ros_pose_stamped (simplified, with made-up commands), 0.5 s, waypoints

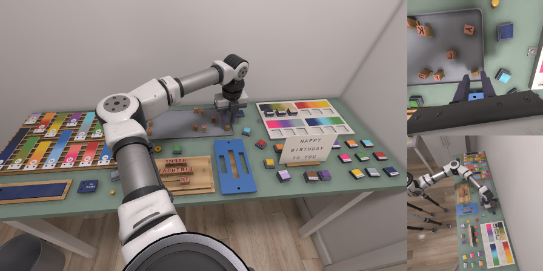R 759 -231 54, 0 0 -100, 1 -100 0, 25. Base. Head -13 48. Camera 247 -17 571, 65 -15 -74, -22 -98 0
pose: {position: {x: 0.7588, y: -0.2310, z: 0.0540}, orientation: {x: 1.000, y: 0.003, z: 0.002, w: 0.000}}
gripper: {position: 0.0252}
base: {forward: 0.0000, left: 0.0000, turn_left: 0.000}
head: {pan: -0.221, tilt: 0.836}

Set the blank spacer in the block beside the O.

pose: {position: {x: 0.7593, y: -0.2294, z: 0.0274}, orientation: {x: 0.999, y: 0.040, z: 0.002, w: 0.000}}
base: {forward: -0.0002, left: -0.0001, turn_left: 0.000}
